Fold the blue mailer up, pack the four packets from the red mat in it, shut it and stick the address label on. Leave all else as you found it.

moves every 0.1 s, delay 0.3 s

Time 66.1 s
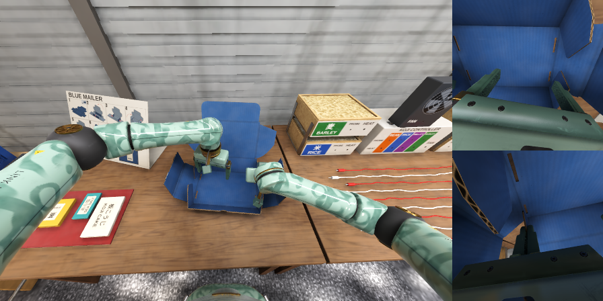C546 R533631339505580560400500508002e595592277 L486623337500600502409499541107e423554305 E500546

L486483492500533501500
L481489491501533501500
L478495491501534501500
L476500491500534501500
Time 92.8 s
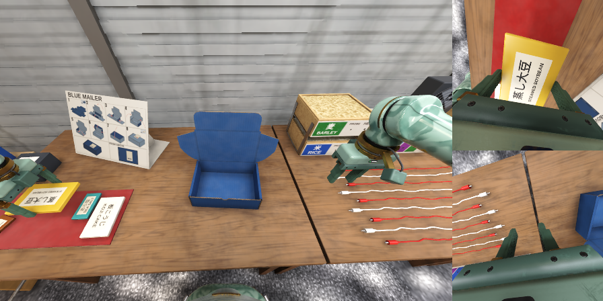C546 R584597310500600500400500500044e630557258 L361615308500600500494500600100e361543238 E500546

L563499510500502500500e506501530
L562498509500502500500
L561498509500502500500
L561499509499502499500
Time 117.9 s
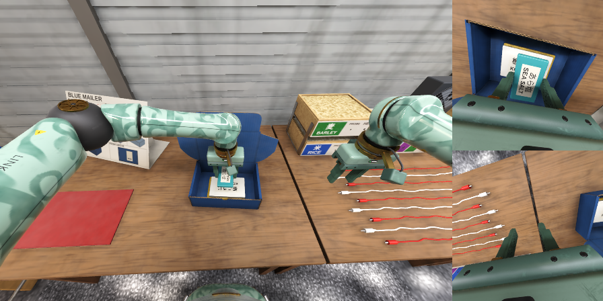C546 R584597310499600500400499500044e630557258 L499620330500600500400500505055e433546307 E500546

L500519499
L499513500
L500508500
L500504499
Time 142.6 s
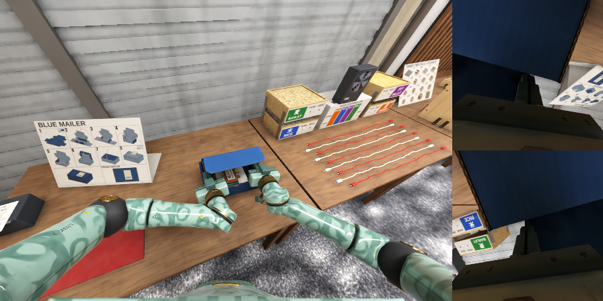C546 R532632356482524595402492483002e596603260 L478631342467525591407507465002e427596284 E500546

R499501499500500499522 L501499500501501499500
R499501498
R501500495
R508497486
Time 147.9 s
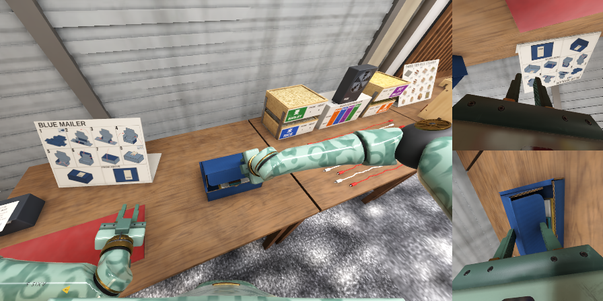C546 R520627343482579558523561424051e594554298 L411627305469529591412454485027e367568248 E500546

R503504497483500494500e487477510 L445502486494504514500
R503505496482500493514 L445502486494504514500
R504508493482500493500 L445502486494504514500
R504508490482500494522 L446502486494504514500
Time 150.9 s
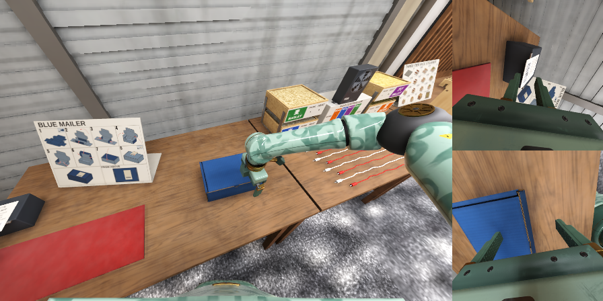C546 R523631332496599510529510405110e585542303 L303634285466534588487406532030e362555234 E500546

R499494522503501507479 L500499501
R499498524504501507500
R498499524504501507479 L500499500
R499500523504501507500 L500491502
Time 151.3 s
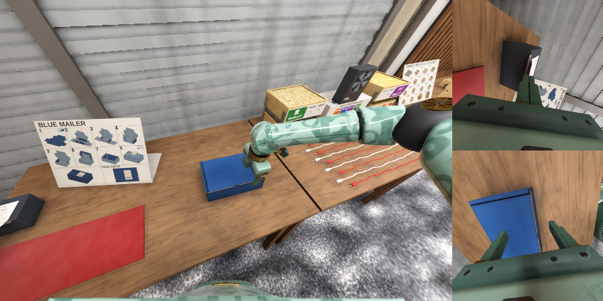C546 R523625339488598514526516405070e589542302 L302634288466534588488406532000e362556235 E500546

R499499524504500507478 L499482505
R499500524504500507500 L497475508
R499500525504501507479 L496473509
R499500524504501507500 L497473507
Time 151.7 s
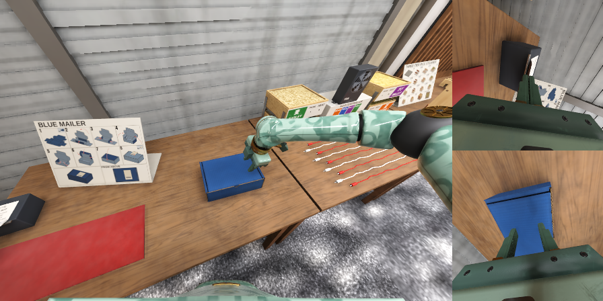C546 R523625349478596519523524406028e590546301 L302632288466535588487406532000e361552234 E500546

R499499522503501506500 L498474505
R499499513502501504500 L500476501
L501479499e500484486
L501487499e501490490
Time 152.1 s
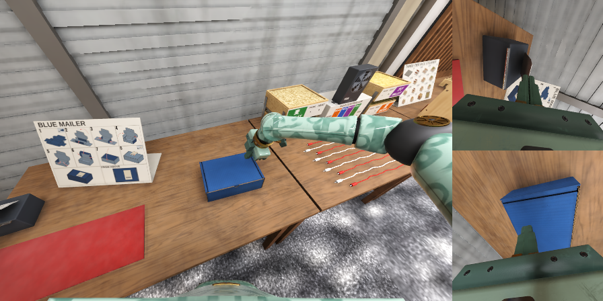C546 R523625360469592525519531407000e590551301 L301621292466534588487406532000e360543229 E500546

L500495499e500498496
hold
hold
L523500504
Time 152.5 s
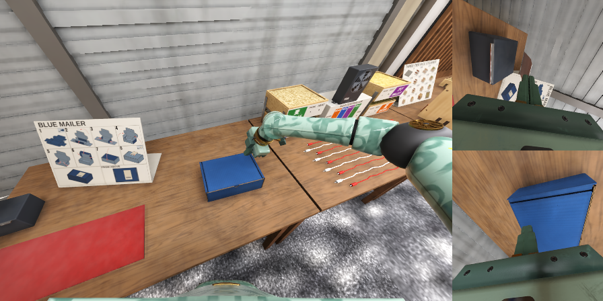C546 R522625362467591526517533407000e589551301 L301614292466534588487406532000e361539225 E500546

L547500508
L557499511500501500500
L557499511
L556500511501501500500
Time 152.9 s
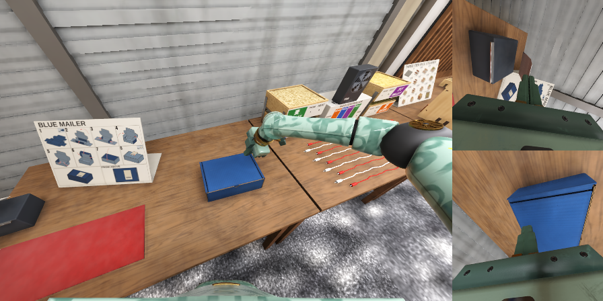C546 R523625362468591526517533407000e590551301 L307614293466534588487406532000e361535221 E500546

L556500512501502500500
L556500511
L556500511
L556500511
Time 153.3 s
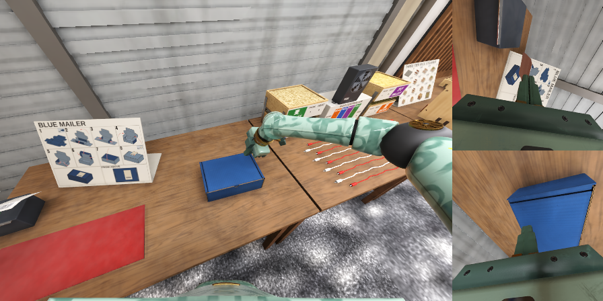C546 R523625362467591526517533407000e589551301 L331614297467534588488406531000e362531218 E500546

L556500511501501500500
L556500511501502500500
L556500512
L555499512
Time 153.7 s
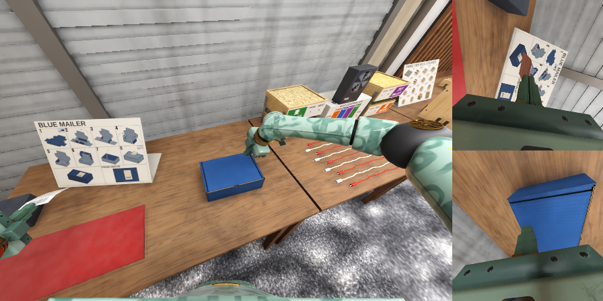C546 R523625362467591526517533407000e589551301 L355614302467534588488406531000e361534220 E500546

L555499511500501500500
L555500511
L555500511501501500500
L555500511
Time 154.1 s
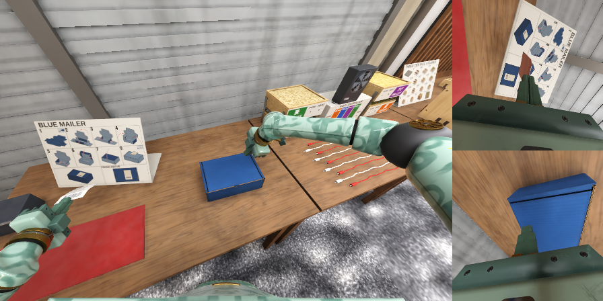C546 R523625362467591526517533407000e589551301 L379614307469533589489406531000e360542229 E500546

L555500511500501500500e513537543
L555500511500501500500
L556499511501501501500
L555500510
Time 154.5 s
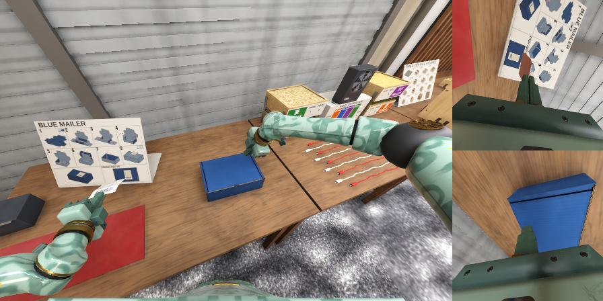C546 R523625362468591526517533407000e589551301 L402615311469533589489406531000e364558245 E500546

L555500511501501500500
L555500511e539541529
L555499511500501500500e544539527
Re500497501 L556499511500501500500e547537522
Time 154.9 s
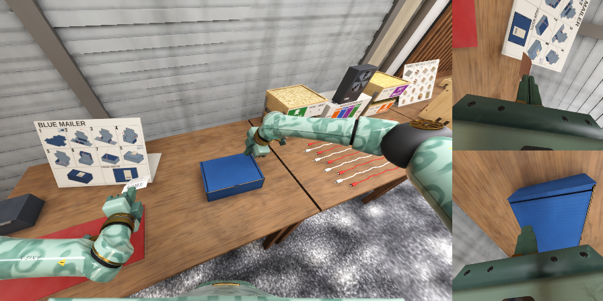C546 R523625362468591526517533407000e589551301 L426615316470532590490405531000e376577261 E500546

L556500511e549533518
L555501512501501500500e551527516
L554502513501502500500e551521516
L554502515e551515517
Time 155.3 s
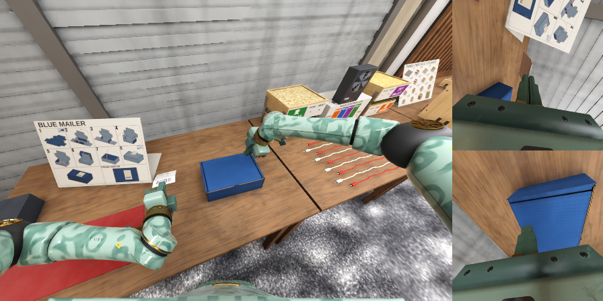C546 R522625362467591526517533407000e589550301 L450615321471532590490405531000e397593270 E500546

L553502517e551508517
R500499500 L553503518e550502517
L553504519501502500500
L552505520
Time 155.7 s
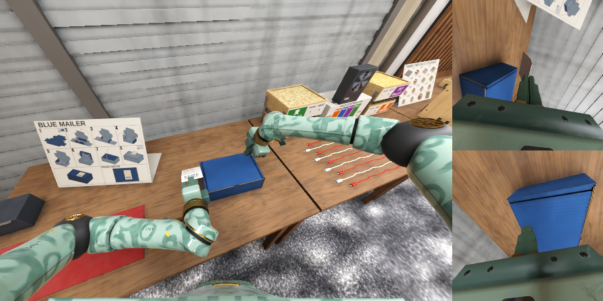C546 R522625362467591526517533407000e589550301 L473616327472532591491405530000e420600277 E500546

L552505520
L552504520e550484513
L549504519500502500500e547480512
L530502512
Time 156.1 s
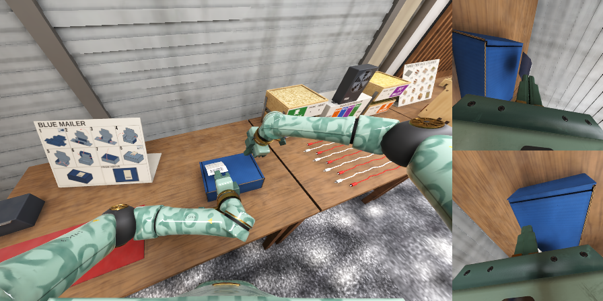C546 R522625362467591526517533407000e589550301 L496618336472531591491405529000e442598283 E500546

hold
hold
hold
L500500501
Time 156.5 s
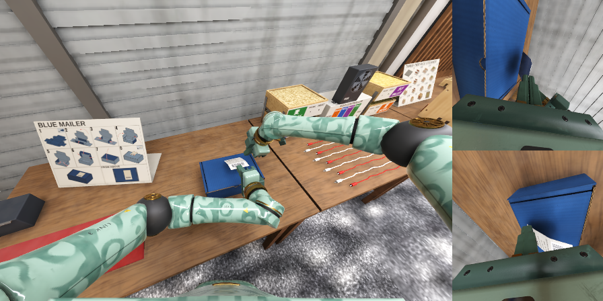C546 R522625362467591526517533407000e589550301 L512619342473531591492405530000e455593285 E500546

hold
R494501500 L499505499501500500500
R482504499 L498515498503500500500
R474507499 L498523498504500501500
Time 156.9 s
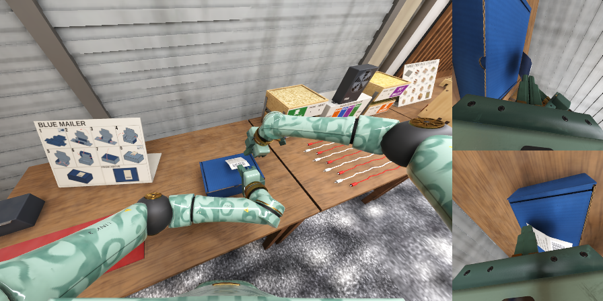C546 R522625362467591526517533407000e589550301 L512619342474531591492405530000e455593286 E500546

R474510498 L498525498505500501500
R476512497 L499521498504500501500
R478515497 L500514499
R483516497 L500507499
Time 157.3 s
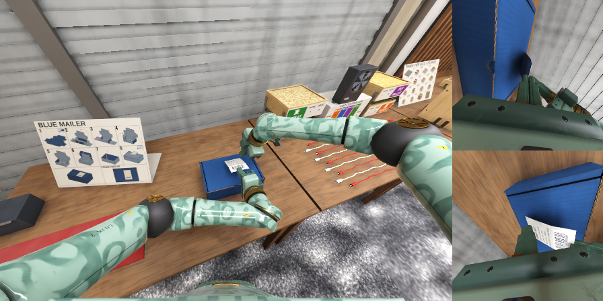C546 R515627362467591526517533407000e582553303 L512626342473526593493404525000e457595283 E500546

R492515498 L500503499
R499512499
R500507500
R500503500 L500499500500500500514
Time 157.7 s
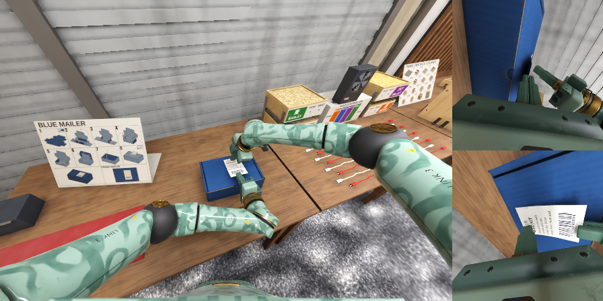C546 R507634361468591526517533407000e575557304 L511632341473524593493403523000e458596282 E500546

hold
R500502500
hold
L501499496
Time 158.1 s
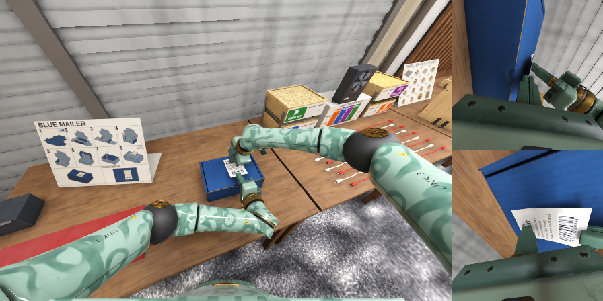C546 R507637361468591526517533407000e575558304 L511632342473524593493403523014e458596282 E500546

L503498490e500502498
R500498500498499499510 L505497481e501505494
R501492499492498498507 L508495473
R503490489488496496520 L497491473497500499500
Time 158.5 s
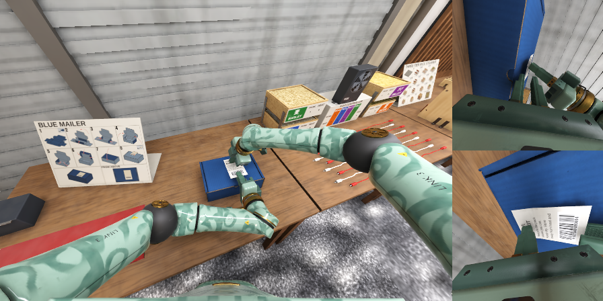C546 R507637361468591526517533407000e575558304 L512631340473524593493403523014e458596282 E500546

R508490475486496496500e502488502 L475487481491500498500
R509496468485496495500 L457485489488500497508
R509505469484496495500 L452484492487500496500
R507510478488497496500 L452484492487499496511e451505496
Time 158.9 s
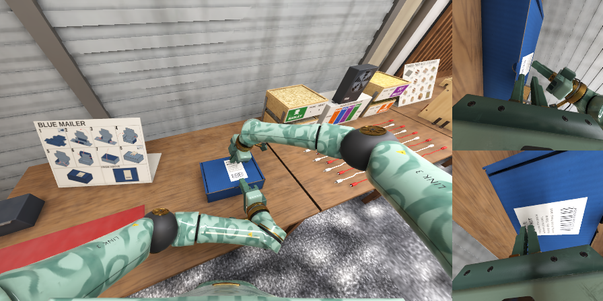C546 R507634358470594513522521405029e573555305 L511629330474528592492404527014e452601278 E500546

R504511489494498498500 L453483492487499497500e454503493
R501509497 L453483492487499497511e457502489
R500506499 L452484491487499496500e459501486
R499503500 L462487493490500497500
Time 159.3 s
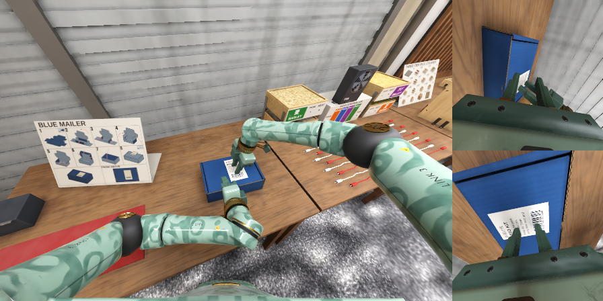C546 R511636347475597494527501404030e573556305 L492622326477547585487412545033e431603276 E500546

L481493497495500499500
hold
R500503499
L499500501
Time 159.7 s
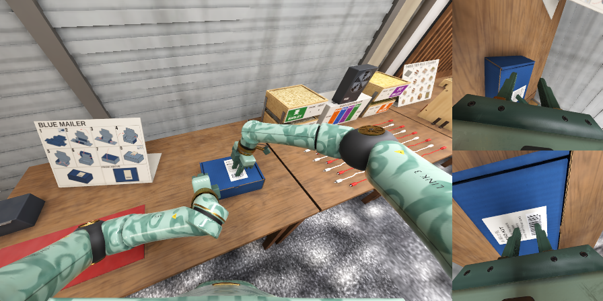C546 R511637347475597494528501404029e573557305 L475616323480561576483421559044e418603273 E500546

hold
R500497499
R500487499
R507474500501501500508
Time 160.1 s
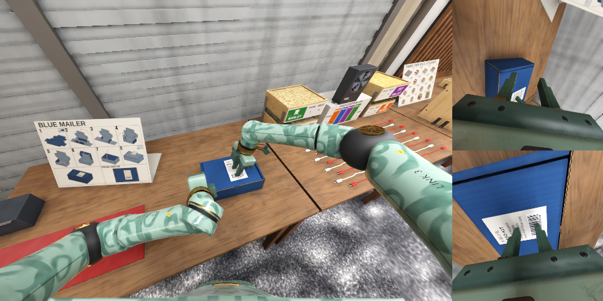C546 R511637347475597494528501404030e573557305 L475616323479561576483421559044e418603272 E500546

R521465499504501499500
R535467498506501499507
R545476497506501499500e543478488
R549483496505501499508
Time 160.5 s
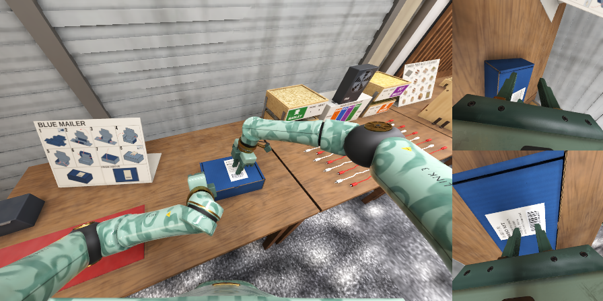C546 R513630347475597495527502404038e580551304 L475616323479561576483421559044e418603272 E500546

R550485497505501499500
R552486497506501499507
R551486496506501499500
R539489497505501499500
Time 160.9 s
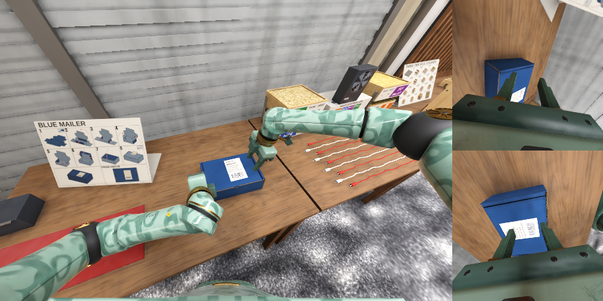C546 R532620345477597504526510404053e598544297 L475616323479561576483421559044e418603272 E500546

R519495499502501499500
hold
R499500500
hold
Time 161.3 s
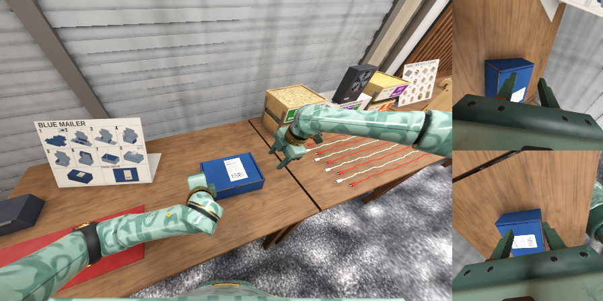C546 R550615344478597513524518405060e610542289 L474616323479561576483421559044e417603272 E500546

hold
hold
hold
hold
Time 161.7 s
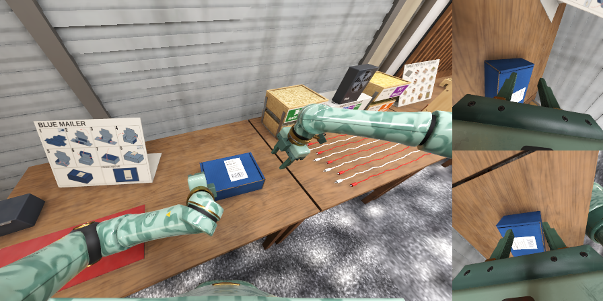C546 R550615344479597512524517405060e611542289 L475616323479561576483421559044e418603272 E500546

hold
hold
hold
hold
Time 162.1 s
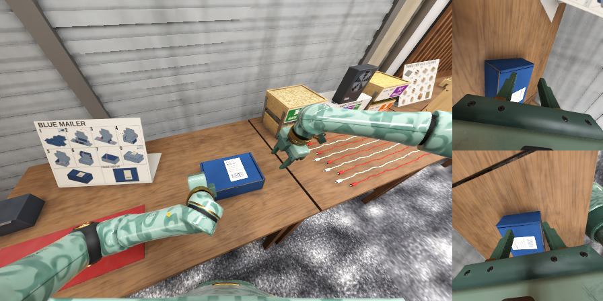C546 R550615344479597512524517405060e611542289 L475616323479561576483421559044e418603272 E500546

hold
hold
hold
hold
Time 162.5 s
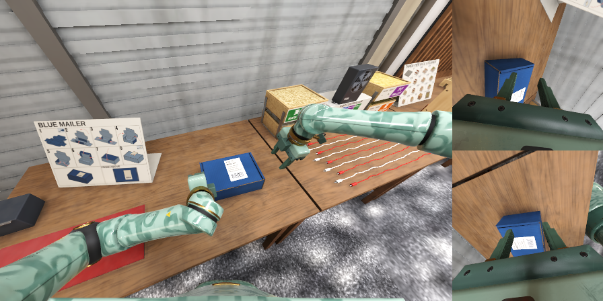C546 R550615344479597512524517405060e610542289 L475616323479561576483421559044e418603272 E500546

done
